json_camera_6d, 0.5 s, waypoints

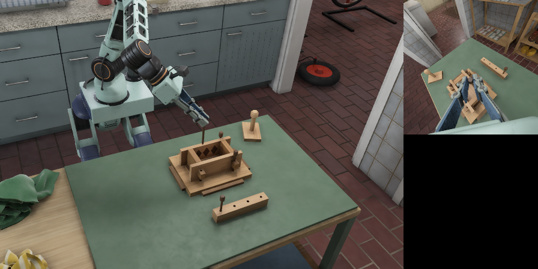R 0 -51 1245, 66 62 43, -7 62 -78, 15. Base. Camera 1017, 6 -77 -63
{"arm": {"position": [0.000, -0.051, 1.245], "rotation": [0.752, -0.479, -0.453, -0.073, 0.622, -0.780], "gripper": 0.015}, "base": [0.000, 0.000, 0.000]}

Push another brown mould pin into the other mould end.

{"arm": {"position": [-0.049, -0.060, 1.321], "rotation": [0.759, -0.474, -0.446, -0.066, 0.625, -0.778], "gripper": 0.008}, "base": [0.000, 0.000, 0.000]}
